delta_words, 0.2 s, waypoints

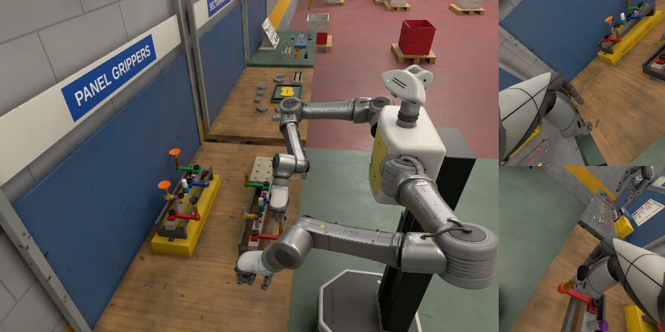R 81 947 932, -1 100 -2, -26 -2 -97, 6, tips 16 35 134, 18 67 135, 7 49 68, -11 46 60. L -26 800 556, 0 100 0, 92 0 -38, 26, tips 14 -21 134, 16 -80 136, 7 -47 80, -11 -44 71. Base. Camera 1134, -3 58 81, 100 5 0

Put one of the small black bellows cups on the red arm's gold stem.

R down 6 tipaway 0 close 6t502520494i503480492m500500500r500499501 L right 0 open 1t500500500i499500500m500500500r500500500 B500500500
